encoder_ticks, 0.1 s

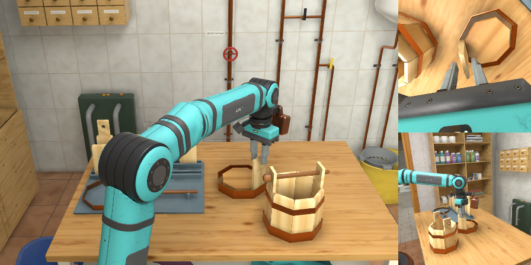R joints 30 12 86 -1 82 11, 687 -363 134, -1 -2 -100, 66 75 -2, 29. Camera -487 -275 829, 89 8 -46, 8 -100 -2
2387,2189,3021,2036,2982,2178,29

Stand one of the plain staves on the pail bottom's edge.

2388,2189,3022,2036,2981,2177,35
